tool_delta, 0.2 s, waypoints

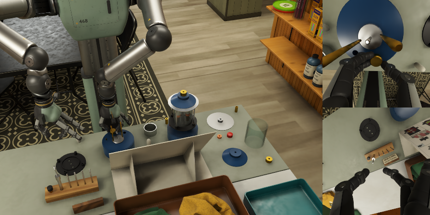R -413 836 883, -1 100 0, 100 1 -9, 32, tips 0 -26 145, 23 103 129, 0 24 146, -23 103 129. L -254 1062 1156, -1 100 -1, -97 -1 -23, 22, tips 0 20 145, 23 -14 146, 0 -20 146, -23 -83 143. Base. Camera 1146, -1 63 78, 100 2 0

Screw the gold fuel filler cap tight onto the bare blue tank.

R500500500500500500501t500500501i500500500m500500500r500500500 L500499500500499523486t500499499i500500500m500500500r500499500 B500500500
